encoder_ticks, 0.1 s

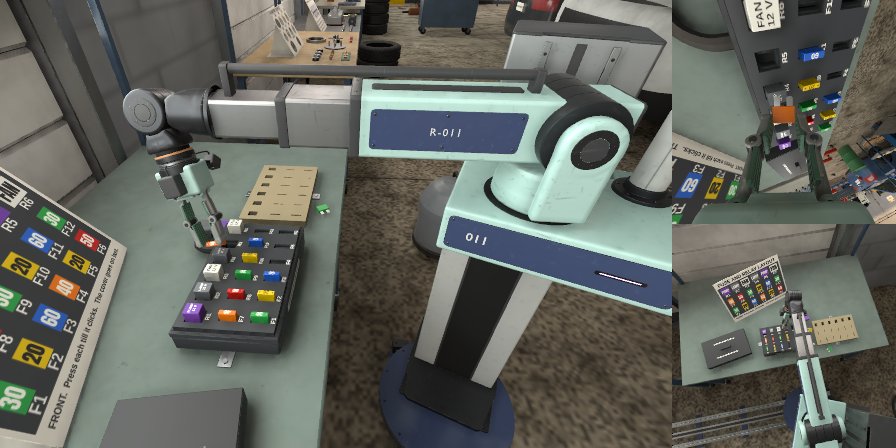R joints 69 90 89 88 16 -106 97, 314 -511 128, 14 36 -92, -31 90 30, 28. Torso joints 709. Base. Camera 646 -88 537, -71 -35 -62, -44 90 0
2830,3071,89,88,2231,837,3148,28,709,0,0,2048

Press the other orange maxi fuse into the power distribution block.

2963,3013,51,51,2529,850,3002,25,709,0,0,2048
